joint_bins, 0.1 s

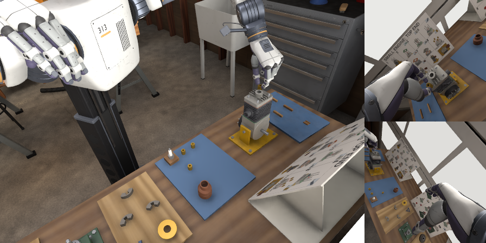R joints 51 117 2 129 -60 86 -145, 292 -344 495, 0 0 -100, 100 0 0, 96, tips 15 -12 123, 21 106 124, 4 106 125, -13 107 122, -28 104 102. L joints 106 41 -112 102 85 -42 24, 585 106 223, 0 1 -100, -76 65 1, 6, tips 16 -32 124, 16 -61 125, 7 -45 63, -10 -41 56, -22 -42 51. Torso joints 801. Base. Camera 659 -577 668, -37 65 -67, 91 41 -10

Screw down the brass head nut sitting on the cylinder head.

128 128 128 128 128 128 128 255 128 128 128 128 128 128 128 128 128 128 128 128 128 128 128 130 123 128 133 107 111 176 19 128 129 128 128 127 128 128 128 130 128 128 130 128 128 129 128 128 128 128
